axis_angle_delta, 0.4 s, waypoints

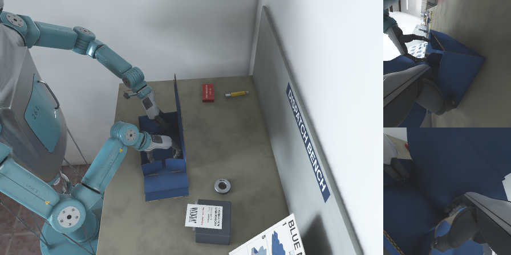R 488 -102 88, 2 1 -100, 99 15 2, 68, tips 15 4 124, 22 86 125, 4 87 126. L 513 111 37, 56 1 -83, -6 100 -3, 24, tips 15 -31 123, 21 -70 125, 4 -69 124. Base. Camera 514 -794 1046, 8 64 -76, 99 -16 -3

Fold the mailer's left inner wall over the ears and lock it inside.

right position: -0.3 0.0 -1.2; rotation: -0.10 1.00 0.00 1.0; gripper: 5.1; thumb: 0.1 0.6 0.0; index: 0.0 0.0 0.0; middle: 0.0 0.0 0.1
left position: 0.3 0.6 -0.7; rotation: 0.88 0.22 0.42 1.0; gripper: 2.7; thumb: 0.0 0.1 0.2; index: 0.1 -0.1 0.0; middle: 0.0 -0.2 0.1
base: 0.0 0.0 0.0
